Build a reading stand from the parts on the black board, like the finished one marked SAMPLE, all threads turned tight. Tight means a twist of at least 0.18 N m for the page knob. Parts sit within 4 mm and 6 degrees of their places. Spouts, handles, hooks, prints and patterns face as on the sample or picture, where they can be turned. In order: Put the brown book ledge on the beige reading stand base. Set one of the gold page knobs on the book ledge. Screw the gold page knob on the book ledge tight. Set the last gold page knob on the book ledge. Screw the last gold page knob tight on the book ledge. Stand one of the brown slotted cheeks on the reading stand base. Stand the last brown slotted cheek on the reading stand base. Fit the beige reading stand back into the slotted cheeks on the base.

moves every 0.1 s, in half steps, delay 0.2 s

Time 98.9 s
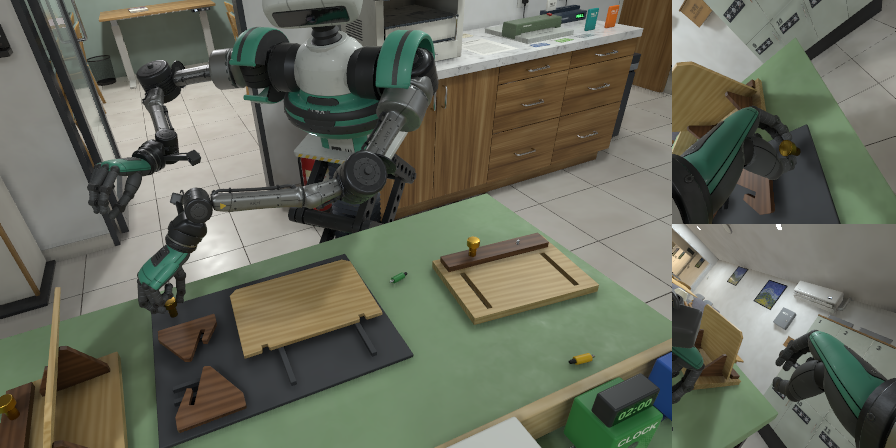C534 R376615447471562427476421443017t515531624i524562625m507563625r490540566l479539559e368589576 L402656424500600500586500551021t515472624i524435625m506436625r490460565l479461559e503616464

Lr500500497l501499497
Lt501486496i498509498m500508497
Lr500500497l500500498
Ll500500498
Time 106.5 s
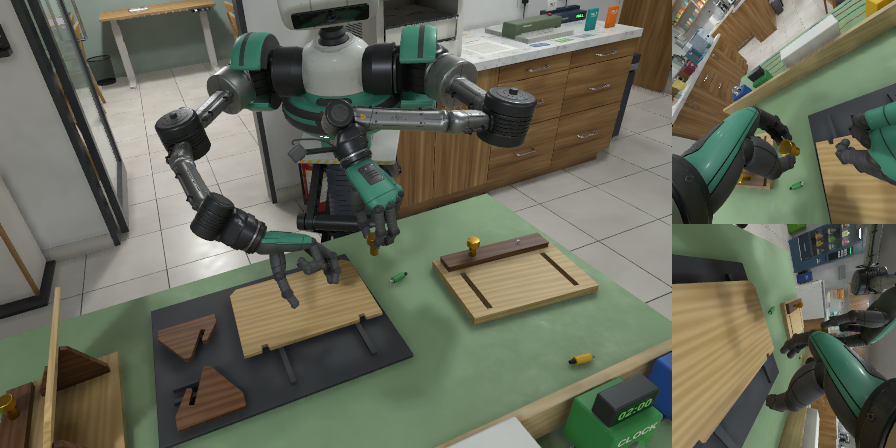C534 R483641409541582459577494564070t515504624i524589625m507589625r490540566l479539559e409595487 L510625423500600501438499578019t515471624i524436625m506436625r490458556l478458551e574588462

B501500582
B501500581
B501500578
B501500575
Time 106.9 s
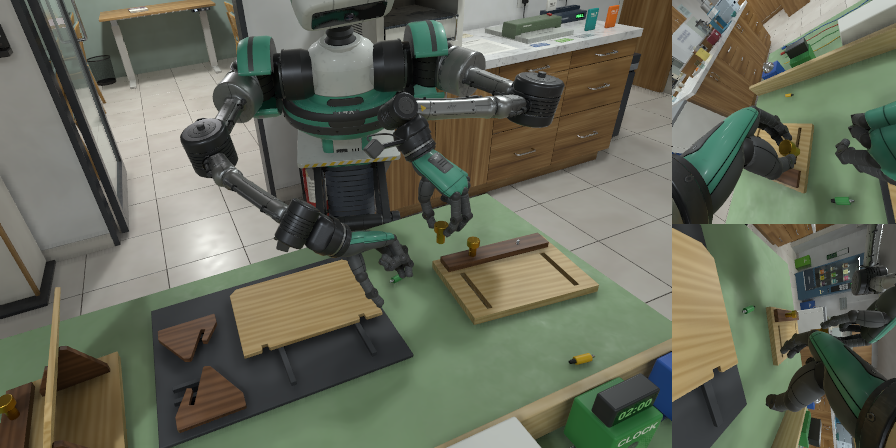C534 R519641410549582470559494580070t515504624i524589625m507589625r490540566l479539559e428595468 L542625430499600501421499561019t515471624i524436625m506436625r490458556l478458551e594588482

B501500570
B501500563
B500500556
B500500548
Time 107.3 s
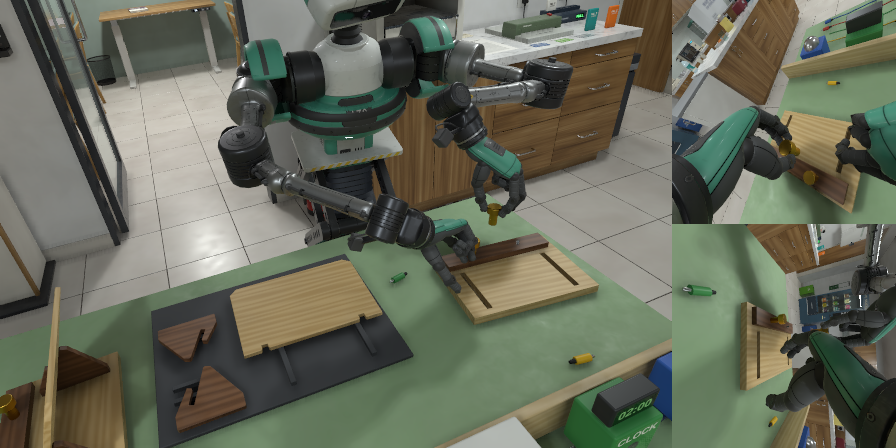C534 R547641416554582480543494590070t515504624i524589625m507589625r490540566l479539559e449595454 L565625440499600500411499545019t515471624i524436625m506436625r490458556l478458551e608588506

B500500538
B501500528
B501500518
hold
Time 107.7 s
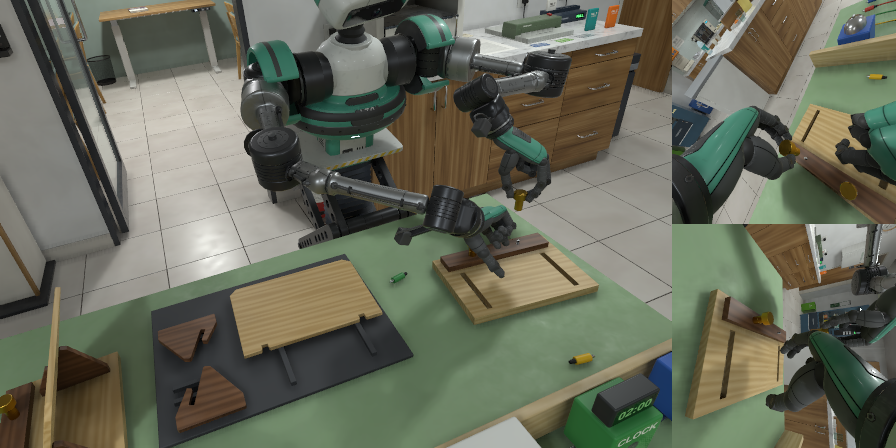C534 R568641426556582488528494596070t515504624i524589625m507589625r490540566l479539559e465595448 L583625453499600500405499531019t515471624i524436625m506436625r490458556l478458551e614588522

hold
hold
hold
hold
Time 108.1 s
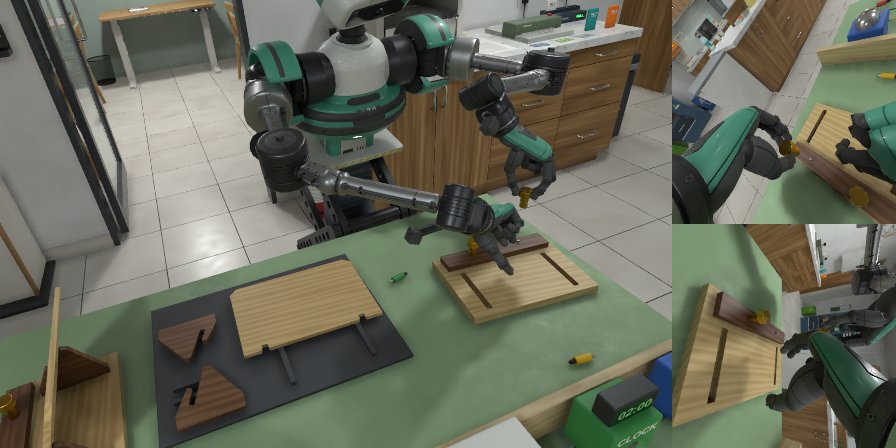C534 R571641427557582490526494596070t515504624i524589625m507589625r490540566l479539559e468595447 L585625454499600500404499528019t515471624i524436625m506436625r490458556l478458551e616588526

hold
R501502498500510500500 L500516503e502496501
R504504498500520500500 L502534507500498497500e503490505
R505508497500528500500 L505554510501498496500e505488507
R508508497498532499500 L505562510501498496500e503486503
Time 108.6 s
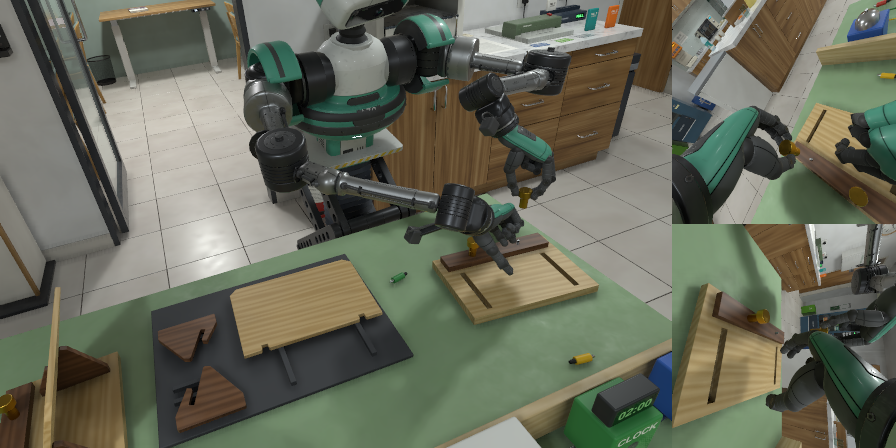C534 R571641427556582488529494596070t515504624i524589625m507589625r490540566l479539559e467595447 L585626454499600500404499529019t515471624i524436625m506436625r490458556l478458551e616587526

R508512497500536500500 L503560508501498496500e500490497
R508508494500536500500 L502548504e498498499
R508508494498534499500 L500538503
R508510497498534499500 L500532503
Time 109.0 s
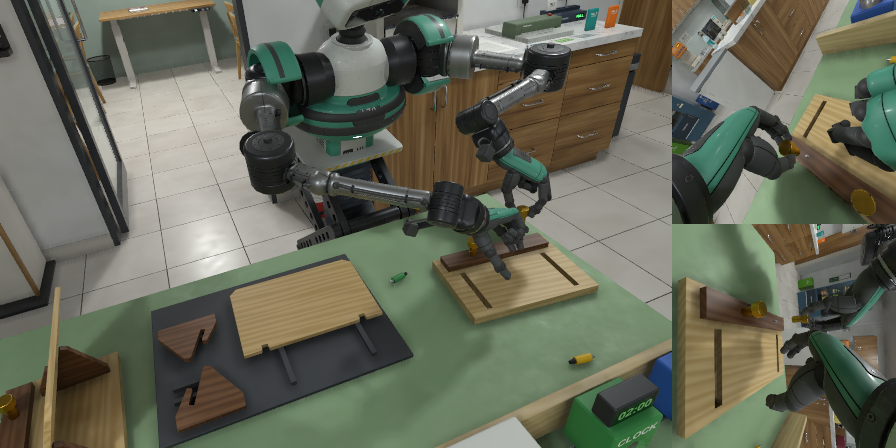C534 R572643425552582475550494586070t515504624i524589625m507589625r490540566l479539559e461595446 L586638456503600501404502527019t515471624i524436625m506436625r490458556l478458551e616585527

R508510497500536500500 L500518500
R508510494500534500500
R507518495500528497500
R507526498500522497500e510480498
